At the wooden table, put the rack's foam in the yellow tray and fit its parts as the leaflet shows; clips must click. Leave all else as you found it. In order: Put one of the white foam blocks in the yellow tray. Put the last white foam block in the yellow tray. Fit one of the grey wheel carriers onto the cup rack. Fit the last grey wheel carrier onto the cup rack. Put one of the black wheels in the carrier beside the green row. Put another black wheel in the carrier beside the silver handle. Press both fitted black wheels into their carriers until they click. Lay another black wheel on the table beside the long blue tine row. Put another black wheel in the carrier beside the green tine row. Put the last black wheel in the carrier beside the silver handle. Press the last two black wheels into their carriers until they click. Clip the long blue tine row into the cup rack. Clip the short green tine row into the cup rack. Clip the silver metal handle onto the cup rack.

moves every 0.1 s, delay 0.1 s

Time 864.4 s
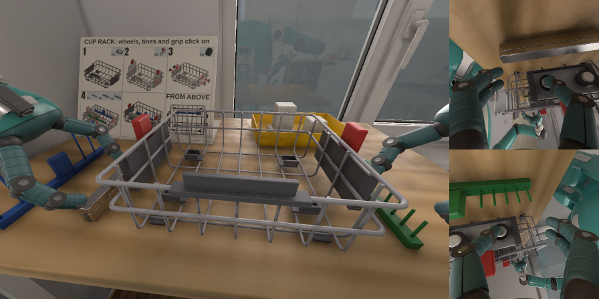C531 R556535287437575480504477403074t500452646i512543646m488544646e637495239 L449540298561579498522485596069t500544646i512458647m488458647e380462241 E484531

R510498496501496504500t500504499 L493498498499507499500t500498499
R511492496500496503500t500503500 L492490499
R510487498500497502500t500501500 L494484500500502500500t500501500
R507484499t500499500 L496484500t500501500
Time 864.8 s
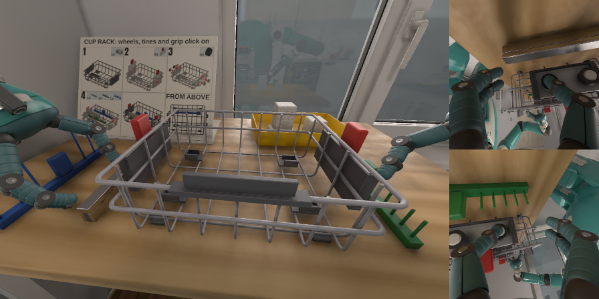C531 R559533286435572477510478403070t500456645i512543646m488544646e637495237 L447538298561579493528486595067t500542645i512458647m488458647e380462241 E484531

R504485499 L497489500
R502491499 L498494500
hold
L500500500
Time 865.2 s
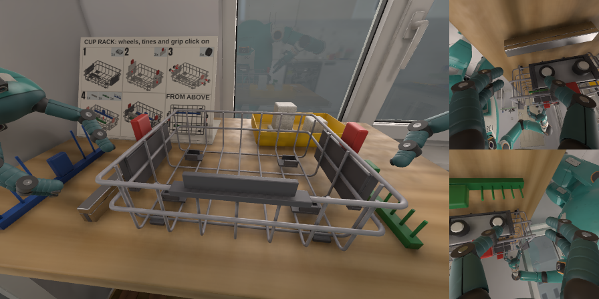C531 R561528286435572476512479403071t500455645i512543646m488544646e638493236 L445533298561579493529486595068t500543645i512458647m488458647e379460240 E484531

hold
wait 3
L498492501504506503500t500495500i500505500m500505500
L495483504509513506500t500488500i500512500m500512500
L486482510513521510500t500488500i500512500m500512500
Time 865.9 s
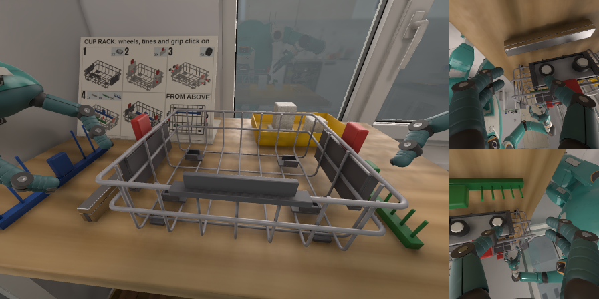C531 R561528286435572476512478403071t500455645i512543646m488544646e638493236 L445531298559581492535483592064t500541645i512460647m488460647e379459240 E484531

L476486516515528514500t500488500i500512500m500512500
L470491520515532515500t500489500i500511500m500512500
L468496522515533515500t500491498i500507498m500507498e512490514
L467500522514533516500t500498500i500503500m500502500
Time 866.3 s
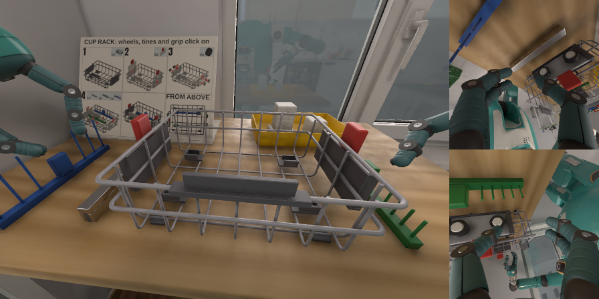C531 R561528286435572476512478403071t500455645i512543646m488544646e638493236 L433526305538592491573476563035t500526645i512474647m488474647e383454243 E484531

L467502521513533516500t500494499i500505499m500505499
L470508519512533516500t500482494i500515496m500514496
L475514516510532515500t500498500i500502500m500502500
L484517510507526513500t500487496i500511497m500511497
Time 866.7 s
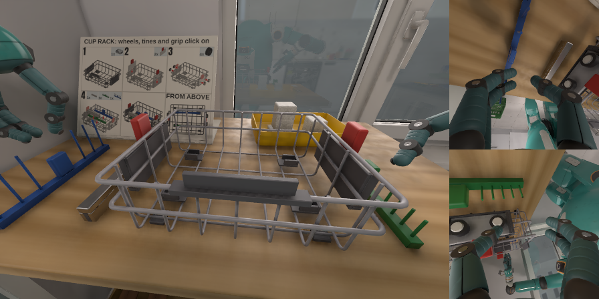C531 R561527286435572476512479403071t500455645i512543646m488544646e638493236 L419528314512599496598489516015t500515642i512483644m488483644e387452248 E484531

L493518505504519509500t500510504i500493503m500494503
L498511501502510505500i500495502
L500504500
hold
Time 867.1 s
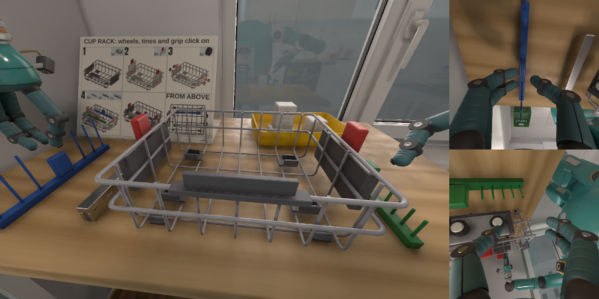C531 R561527286435572476512478403071t500455645i512543646m488544646e638493236 L416534316500600500600500492023t500520645i512480646m488480646e388454250 E484531

hold
hold
L499507501
L499515502
L499519502500500501500
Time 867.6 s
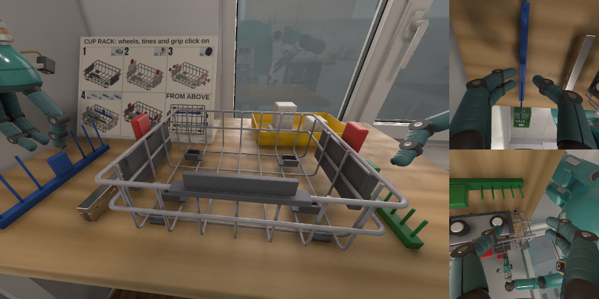C531 R561527286434572476512479403071t500455645i512543646m488544646e638493236 L415535317500600500600500492027t500523646i512479647m488478647e389454251 E484531

L499518501
L499515500
L499511500
L500506500
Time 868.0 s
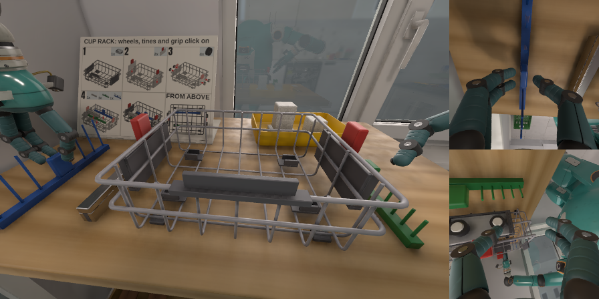C531 R561527286435572476512478403071t500455645i512543646m488544646e638493236 L415542317499600500600501492027t500523646i512479647m488478647e389458252 E484531

hold
hold
hold
hold
R501498506497505498500t500509500i500491500m500491500 L500501500t500495500i500505500m500505500
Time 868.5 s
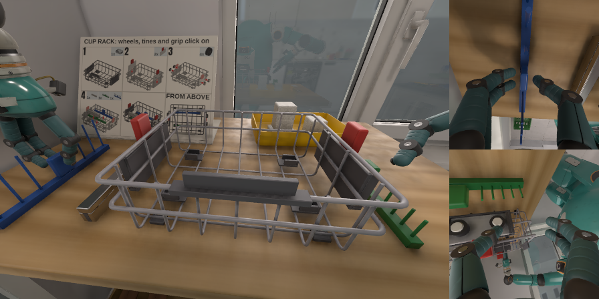C531 R561527286434572476512478403071t500455645i512543646m488544646e638493236 L415544317499600500600501492027t500523646i512479647m488478647e390459252 E484531

R503496513492511496500t500513500i500488500m500488500 L500502500
R505493521487518493500i500488500m500488500 Lt500495500i500505500m500506500
R506491528483523491500t500512500i500488500m500488500 Lt500495500i500505500m500506500
R507490529480526490500t500511500i500488500m500488500e500473522 Lt500495500i500505500m500506500
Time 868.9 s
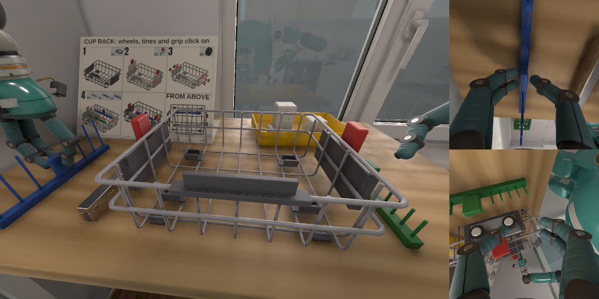C531 R563525293436574479490464407049t500466645i512533646m488533646e639489240 L415544317499600500600501492018t500518646i512483647m488483647e390460252 E484531

R507491528480527490500t500503500i500497500m500497500e499471521 Lt500495500i500505500m500506500
R506492526480528490500t500515496i500488497m500488497 Lt500495500i500505500m500506500
R504494522480528490500t500504500i500496500m500496500 L500501500t500499500i500505500m500503500
R503495519481528490500t500513497i500490498m500490498 Lt500493497i500505498m500506497
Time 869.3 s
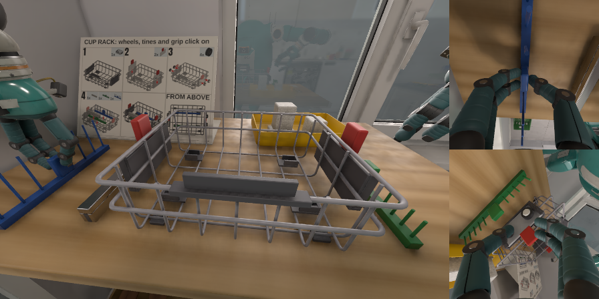C531 R566522304439577481449444435027t500478644i512522645m488523645e638478249 L415544317499600500600501492009t500514646i512488647m488488648e390460252 E484531

R503497516481529490500t500497502i500501501m500501501 Lt500479489i500515493m500517492
R503498514482530491500t500508498i500494499m500494499 Lt500467480i500524487m500526486
R503498513482529491500t500494502i500503501m500503501 Lt500465477i500527485m500528485
R502498512482529492500i500503501e496485509 Lm500528484
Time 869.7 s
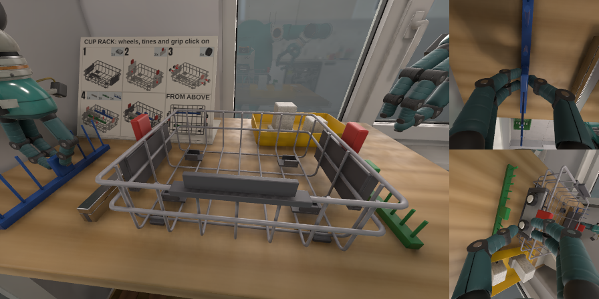C531 R567521311443581484422441480017t500483644i512518645m488518645e637470255 L415545317499600500600501492006t500512645i512489646m488489647e390460252 E484531

R502499511483530492500e495485509 L500498500
R501500510483530492500t500497501m500502501 L500490500i500528484
R501498510483531492500 L501479501500502500500
R501501508483531492500 L504466500500507500500
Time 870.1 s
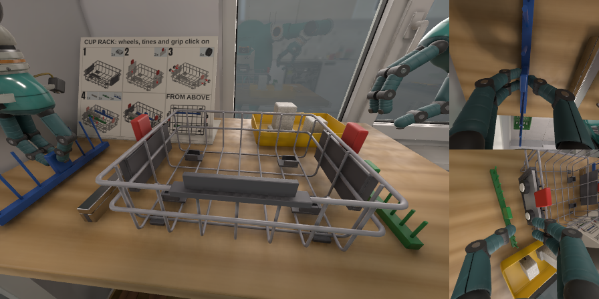C531 R568520316447584487418453532026t500477645i512521646m488521646e635464258 L415542317499600500600501492005t500511644i512489646m488489647e390459252 E484531

R501501508484531493500 L507451500500512500500e500473496
R501501506484531493500 L509442501500516500500e502469496
R501501505484532493500 L512441500500519500500
R500501505485532493500 L523445501500522500500
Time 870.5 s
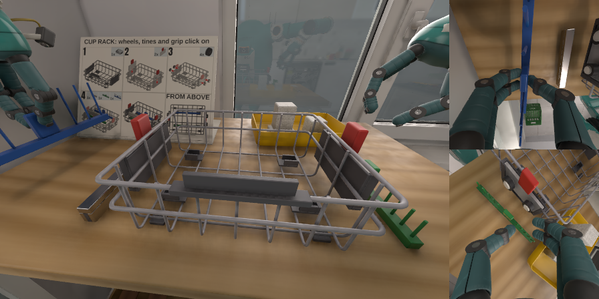C531 R568521319451587489439475575027t500477645i512521646m488521647e634462261 L418520318499600501596501472005t500511644i512489646m488489647e390448250 E484531

R500502505486532494500 L536453502500524500500
R500503504486532494500 L549470503500524501500
R500503503486533494500 L558485504500522501500
R500503502486533495500 L561495504500521500500e532496522
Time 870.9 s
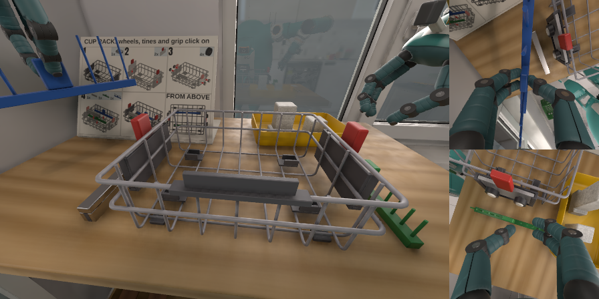C531 R569522322457590493487501599027t500477645i512521646m488521647e633460262 L439502319499600501578501437005t500511644i512489646m488489647e399440256 E484531

R499503501487533495500 L562499504500520500500e535497522
R499503500488533495500 L562499504501519500500e538499522
R499505499487533496500 L562501504500519500500e540503521
R498504498488533496500 L562499504500519500500e544502519
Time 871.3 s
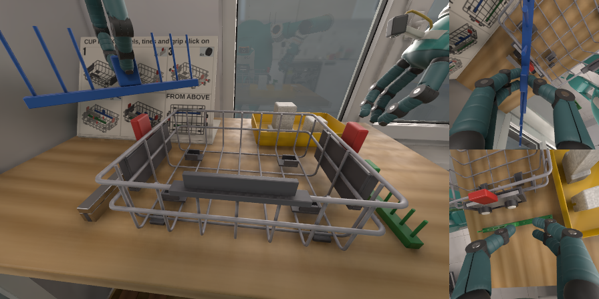C531 R568524322461592496537520591027t500477645i512521646m488521647e632458262 L466502321499600502556502417005t500511644i512489646m488489647e416439265 E484531

R497506497489534496500 L562502504500520500500e546505517
R497507494489534496500 L561505504501521499500t500468479m500529484e548507514
R497508491489534496500 L558512504501521499500e548511511
R496510487489534497500 L549528503501523500500e542520510
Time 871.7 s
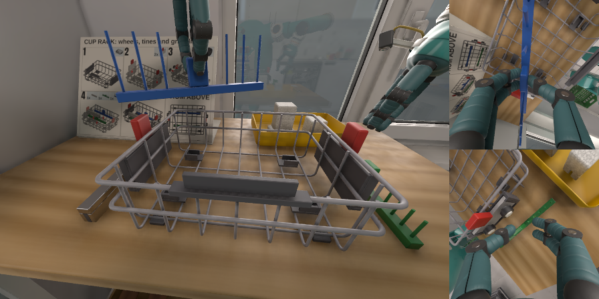C531 R567526320465594499573528563027t500477645i512521646m488521647e632457262 L490504322500600502531502405005t500511644i512489646m488489647e432442271 E484531

R495512485490535497500 L538544502501523500500e532529509
R494512483491534497500 L524551502501521500500e521530506
R493511482492532498500 L513550501501518500500
R495509485493525498500 L507540500501513500500
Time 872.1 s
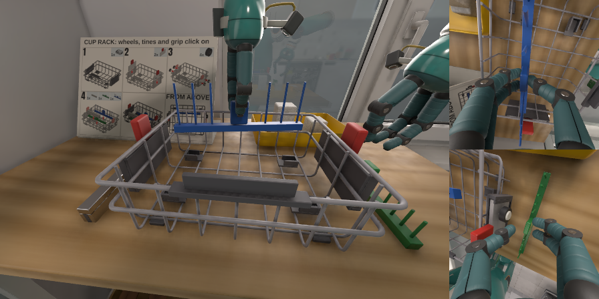C531 R565532312470595502595530509027t500477645i512521646m488521647e633454260 L505525323500600502496502400005t500511644i512489646m488489647e448455275 E484531

R497505491495517499500 L505525500501508500500
R498503496497509500500 L503512500500504500500
L500504500
hold
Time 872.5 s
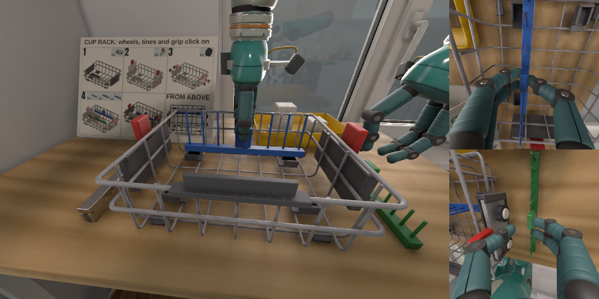C531 R564534309472596502595529492027t500477645i512521646m488521647e633454260 L506532323500600503488503401005t500511644i512489646m488489647e450460275 E484531

R500500500
hold
hold
L499502507503500499500
L499505512506500499500
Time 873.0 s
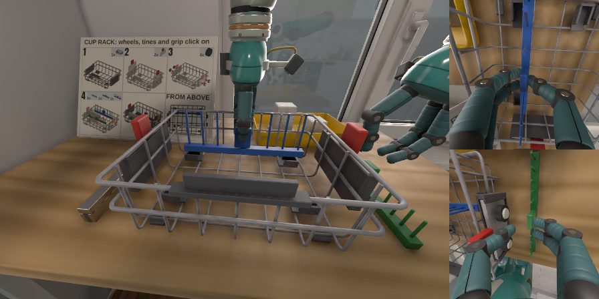C531 R564534309471596502595529492027t500477645i512521646m488521647e633454260 L506533323500600503488503401005t500511644i512489646m488489647e450460275 E484531

L499508510505500500500
L499509505
L500505502501500500500
L500501500
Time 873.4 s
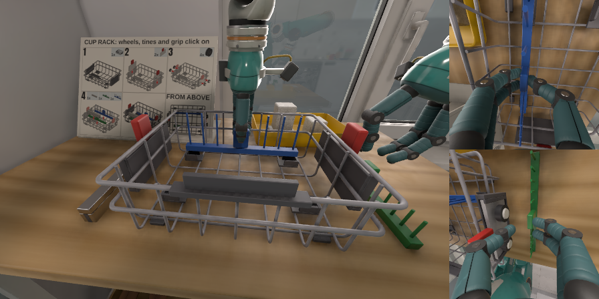C531 R564534309472596502595529492027t500477645i512521646m488521647e633454260 L506536327501600509488509401005t500511644i512489646m488489647e450461275 E484531

hold
L500500500
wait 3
L500501500
L500503500499500500500
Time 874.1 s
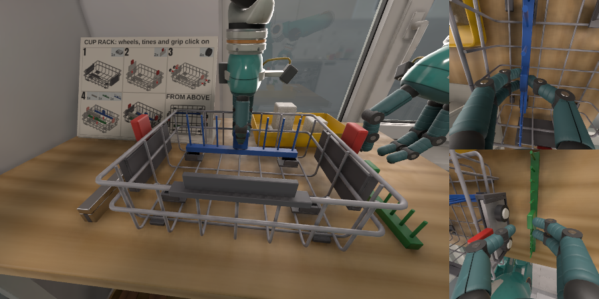C531 R564534309472596502595529492027t500477645i512521646m488521647e633454260 L506536327501600509488509401005t500511644i512489646m488489647e450461275 E484531

L499505500
L500505500
L500505500
L500504500
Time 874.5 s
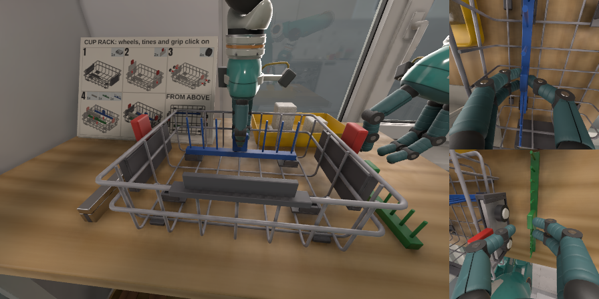C531 R564534309472596502595529492027t500477645i512521646m488521647e633454260 L506538327501600508488508401005t500511644i512489646m488489647e450463275 E484531

L500503500
hold
hold
hold
